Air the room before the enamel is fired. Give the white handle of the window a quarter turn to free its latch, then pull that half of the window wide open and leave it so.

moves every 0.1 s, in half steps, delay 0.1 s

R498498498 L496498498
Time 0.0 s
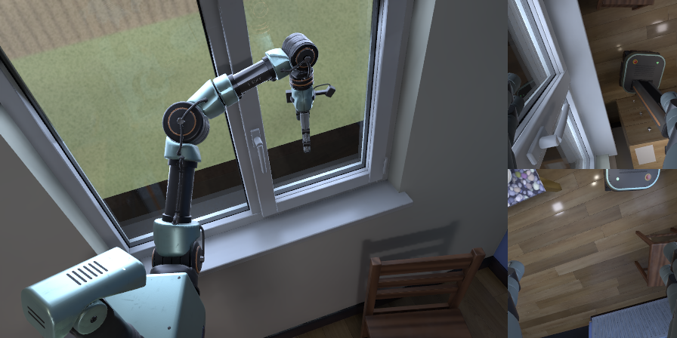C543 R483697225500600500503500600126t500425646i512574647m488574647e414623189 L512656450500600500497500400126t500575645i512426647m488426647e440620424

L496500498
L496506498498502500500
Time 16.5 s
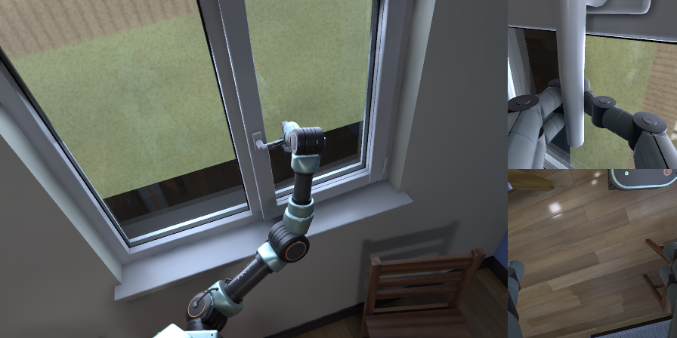C543 R483771226500600500503500600126t500425646i512574647m488574647e414697189 L498675473476552582484414549000t500495639i512490646m488490647e492718402

L536506434512496495500
L544508427512494495500t500492495i500516493
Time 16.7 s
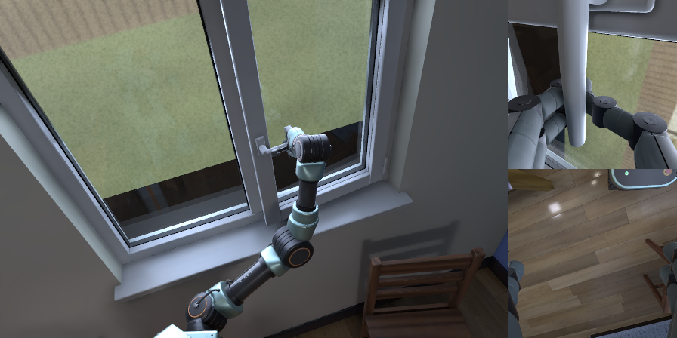C543 R483771225500600500503500600126t500425646i512574647m488574647e414697189 L500676467476549584482413546000t500495639i512492646m488492646e495721399

L548506423512490495500m500515493
L556504419514488497500i500514494
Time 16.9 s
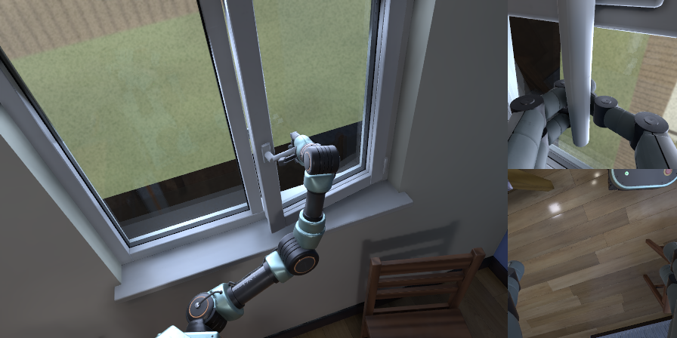C543 R483771225500600500503500600126t500425646i512574647m488574647e414697189 L505677460475545586480411542000t500496640i512495645m488495645e498725395

L564502416514488499500m500514493
L568500418514490499500t500492496i500512494m500512494
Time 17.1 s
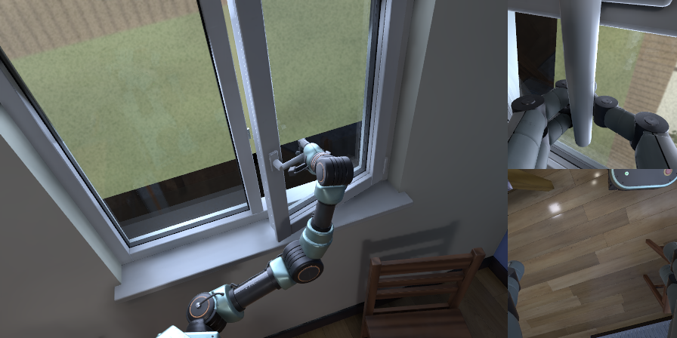C543 R483771225500600500503500600126t500425646i512574647m488574647e414697189 L510677452472542587478410536000t500497640i512496645m488496645e500727390

L568500424514490501500t500490494i500513493m500513493
L563500437514492501500t500492495i500511494m500511494
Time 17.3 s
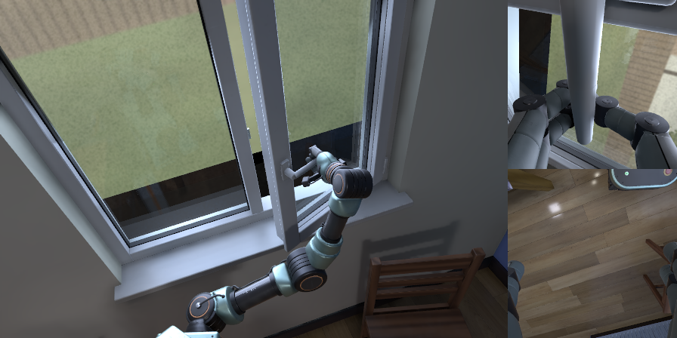C543 R483771225500600500503500600126t500425646i512574647m488574647e414697189 L517677444469537587476408531000t500497640i512496645m488496645e502726383

L557498447514496501500t500491495i500512494m500512494
L546498459512500501500t500490494i500514493m500514493
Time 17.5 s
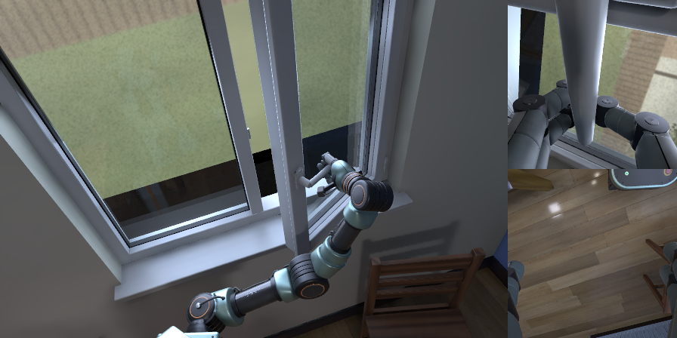C543 R483772225500600500503500600126t500425646i512574647m488574647e414697189 L524677436466532588476406525000t500497640i512496645m488496645e502725378

L527498477
hold
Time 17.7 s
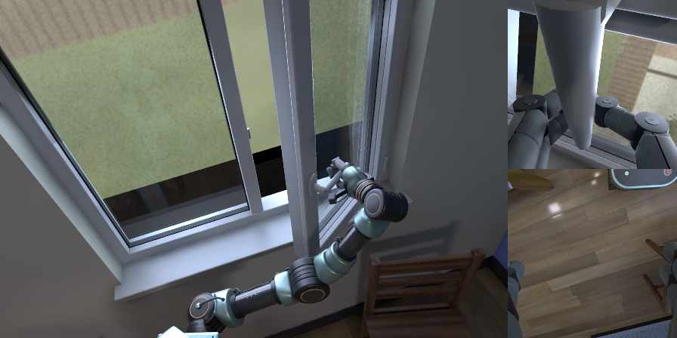C543 R483772225500600500503500600126t500425646i512574647m488574647e414697189 L530677432466528590477405521000t500497640i512496645m488496645e502724374

L496498502500500500500
Li500513493m500513493
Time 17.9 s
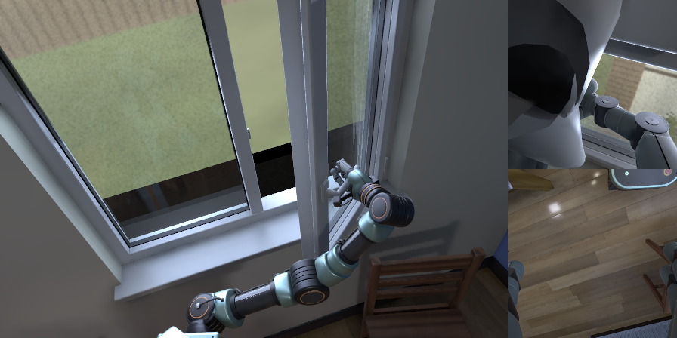C543 R483772225500600500503500600126t500425646i512574647m488574647e414697189 L531677430466527590477405520000t500497640i512496645m488496645e502723374

L494498504t500496498i500508496m500508496
Lt500502501i500503499m500503499
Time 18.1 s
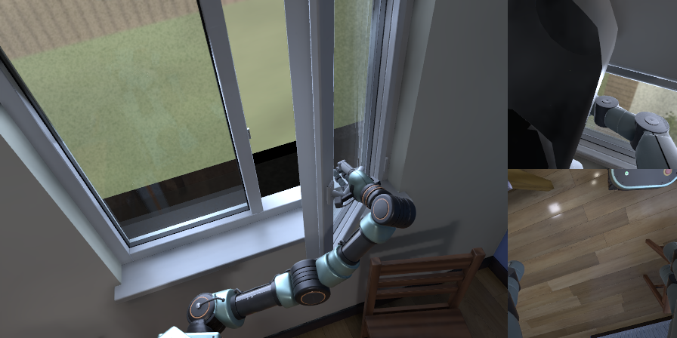C543 R483772225500600500503500600126t500425646i512574647m488574647e414697189 L532677430465527590477405519000t500497640i512496645m488496645e502724373

L496498502t500508504i500498501m500498501
Lt500507503
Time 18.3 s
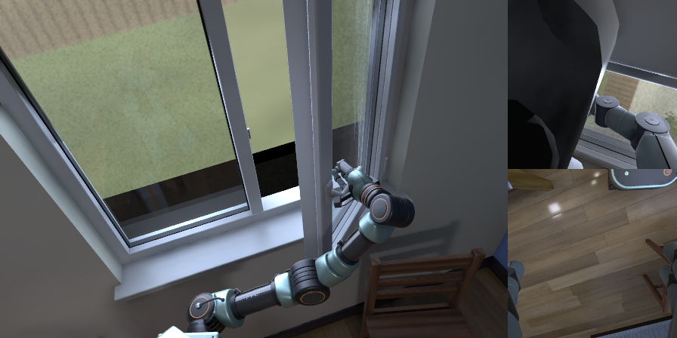C543 R483771225500600500503500600126t500425646i512574647m488574647e414697189 L531677431465527590477405519000t500498640i512496646m488496645e502724373

hold
Lt500506503i500499500m500498500
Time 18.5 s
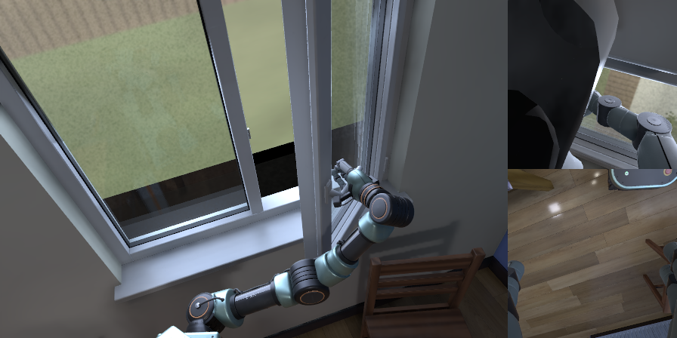C543 R483771225500600500503500600126t500425646i512574647m488574647e414697189 L531677431466527590477405520000t500500641i512494646m488495646e502724373

L498498498t500514504i500491501m500491501
L502498494t500524504i500482501m500481501
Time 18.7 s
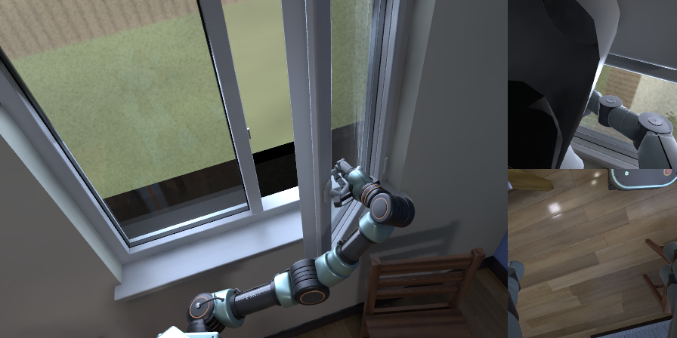C543 R483771225500600500503500600126t500425646i512574647m488574647e414697189 L531677431466527590477405520000t500500641i512494646m488494646e502724373

L504496492t500524502i500477500m500477500
L505496490500502500500t500520500i500482500m500482500
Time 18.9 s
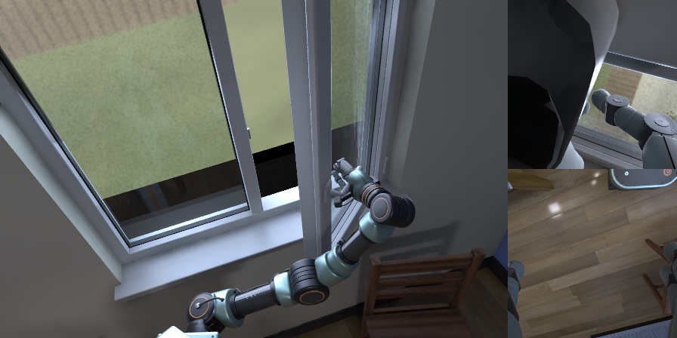C543 R483771225500600500503500600126t500425646i512574647m488574647e414697189 L532677430466527590477405520008t500512645i512487647m488487647e502723373

L507498490t500512500
L507498490502502498500t500506500
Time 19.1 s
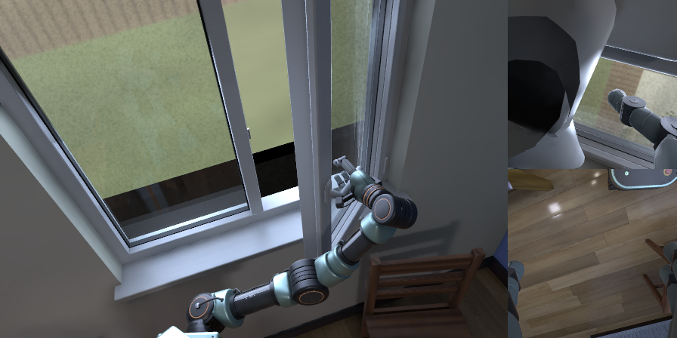C543 R483771225500600500503500600126t500425646i512574647m488574647e414697189 L533677429466527590477405520035t500526645i512474647m488474647e502722372

L509496487504502498500
L511496485504504500500t500500501m500500499
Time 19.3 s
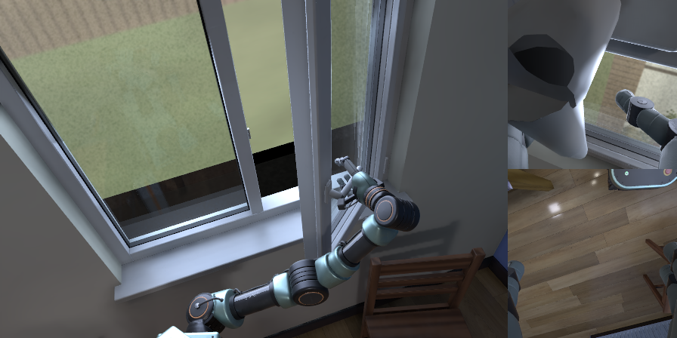C543 R483771225500600500503500600126t500425646i512574647m488574647e414697189 L534677428467527590477405520044t500531645i512470647m488470647e502721372

L513496481504506500500i500500499
L513494479504506500500t500499500
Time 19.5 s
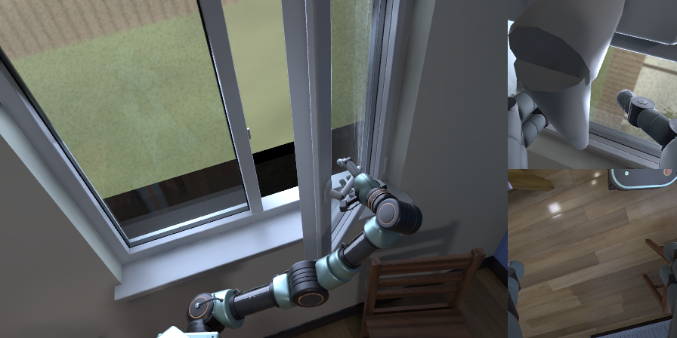C543 R483771225500600500503500600126t500425646i512574647m488574647e414697189 L535676426468525591477404518045t500532645i512470647m488470647e501721370

L517494477506506498500
L519494477508508498500m500500501
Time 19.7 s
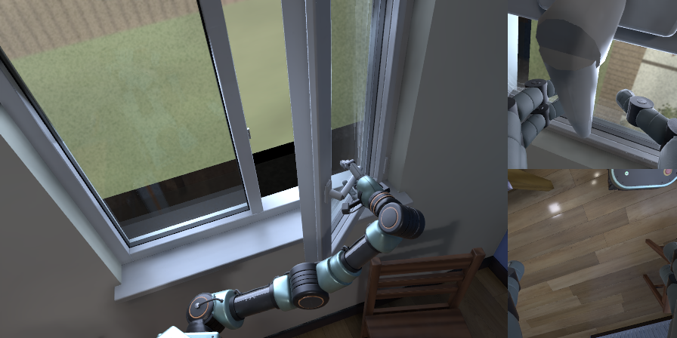C543 R483771225500600500503500600126t500425646i512574647m488574647e414697189 L537676424470524592477404518044t500531646i512470646m488470646e501721369

L523494473508510498500
L522494467510512497500
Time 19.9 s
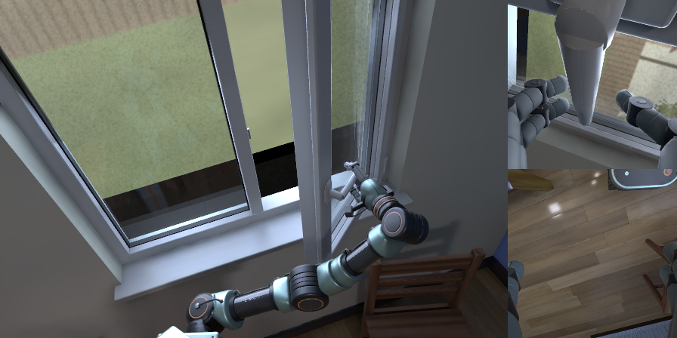C543 R483771225500600500503500600126t500425646i512574647m488574647e414697189 L539675421472522594477404516044t500531645i512470646m488470646e501721367

L523488449510518493500
L522482433509524489500
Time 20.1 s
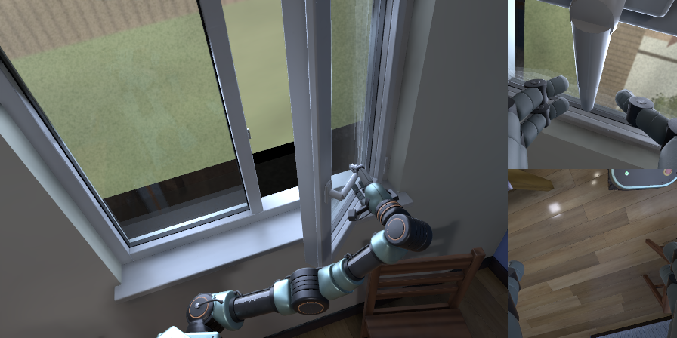C543 R483771225500600500503500600126t500425646i512574647m488574647e414697189 L542675418476519595477404514044t500531645i512470646m488470647e502722365

L516468417505528486500
L505456412501528482500
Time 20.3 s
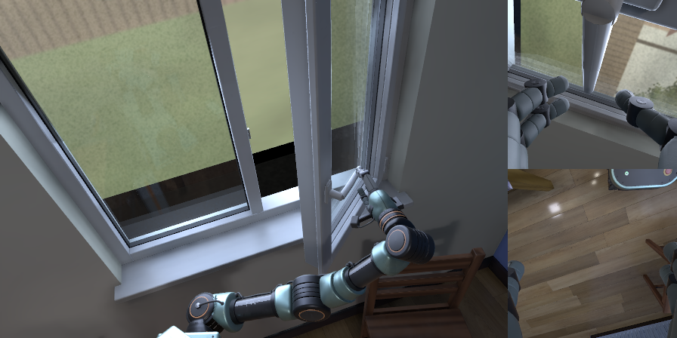C543 R483771225500600500503500600126t500425646i512574647m488574647e414697189 L545673411485517597475404512044t500531645i512470646m488470647e502723360

L485438417495524480500
L466428432493522482500
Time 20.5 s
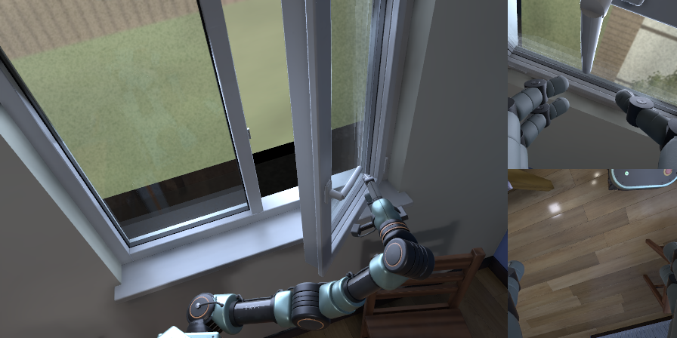C543 R483771225500600500503500600126t500425646i512574647m488574647e414697189 L547669402496516599470406514044t500531645i512470646m488470647e501722355

L449418451489520485500
L438416467487520487500
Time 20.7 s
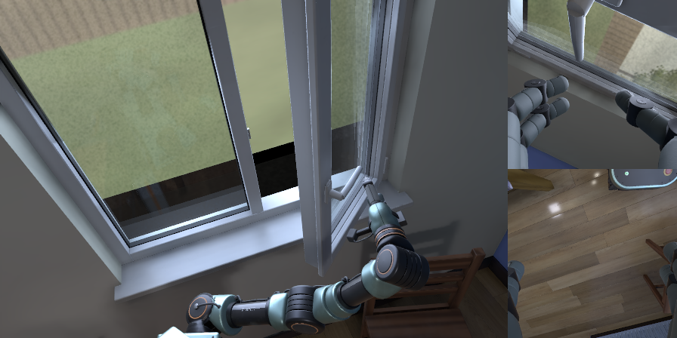C543 R483772225500600500503500600126t500425646i512574647m488574647e414697189 L544662394504519598465408519044t500531645i512470646m488470647e497715351

L429416482487520489500
L425418492489522491500
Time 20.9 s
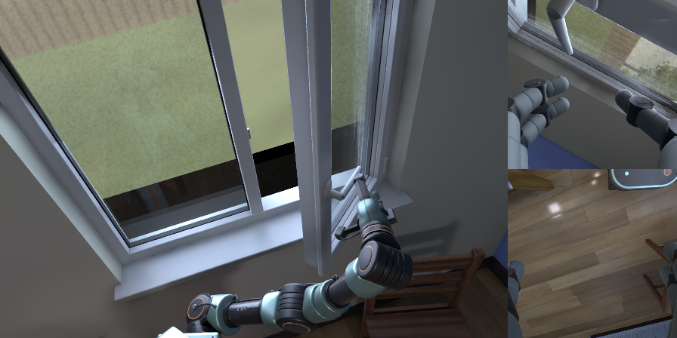C543 R483772225500600500503500600126t500425646i512574647m488574647e414697189 L538653390512523597463411526044t500531645i512470646m488470647e492708349

L420418502491524490500
L417422513492524492500
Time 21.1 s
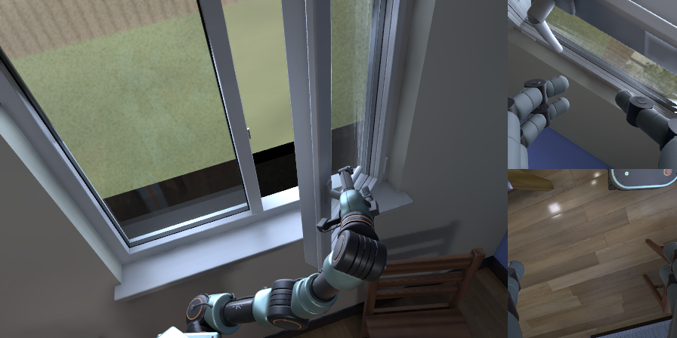C543 R483771225500600500503500600126t500425646i512574647m488574647e414697189 L531645389520526594462413532044t500531645i512470646m488470647e488701349

L417428523494524494500
L414428531494526496500
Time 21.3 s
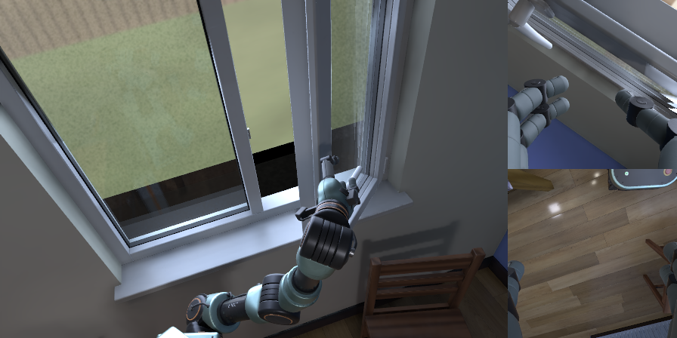C543 R483772225500600500503500600126t500425646i512574647m488574647e414697189 L523637389529528592462415538044t500531645i512470646m488470647e483695350

L414432539498530496500
L412434545500532496500
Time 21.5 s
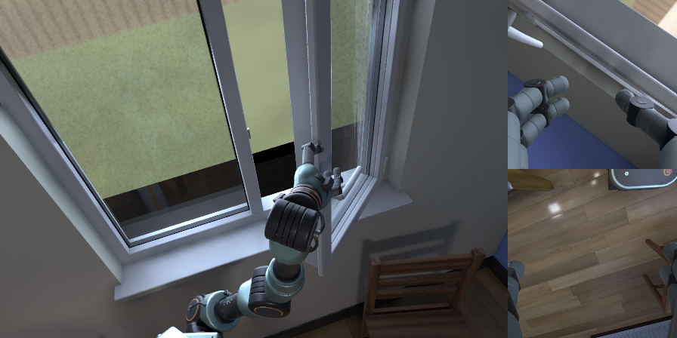C543 R483772225500600500503500600126t500425646i512574647m488574647e414697189 L516630392537529588465417543044t500531645i512470646m488470647e478690352

L419442554502532498500
L423446562504534498500
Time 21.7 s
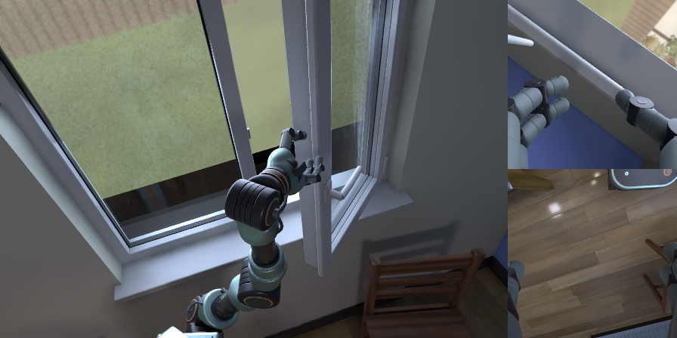C543 R483771225500600500503500600126t500425646i512574647m488574647e414697189 L507623396548529583469417547044t500531645i512470646m488470647e473685356

L430452574506536498500
L440460579508536496500
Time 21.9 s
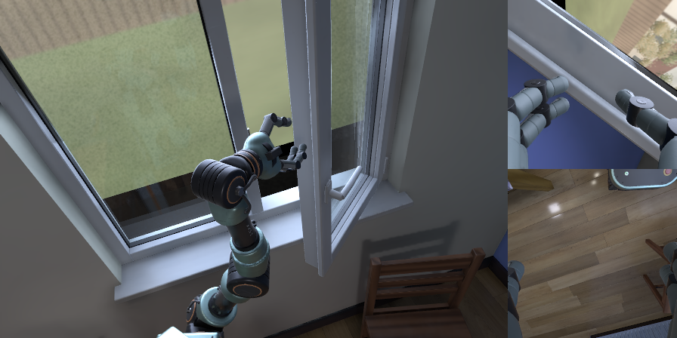C543 R483772225500600500503500600126t500425646i512574647m488574647e414697189 L499618402557528577474417549044t500531645i512470646m488470647e467680361

L455470587510538495500
L471482590508540498500
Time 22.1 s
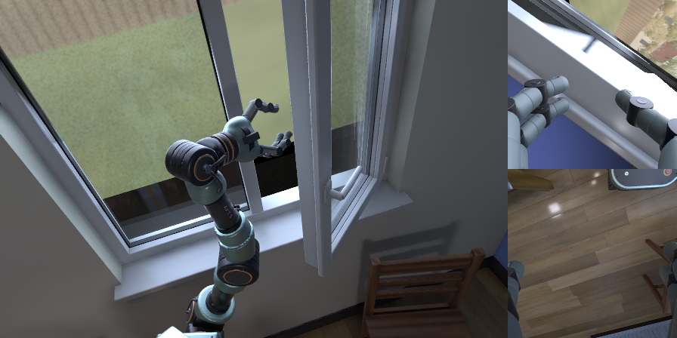C543 R483771225500600500503500600126t500425646i512574647m488574647e414697189 L494614409567525570480416550044t500531645i512470646m488470647e462677368

L495496594506540498500
L515508591502538498500
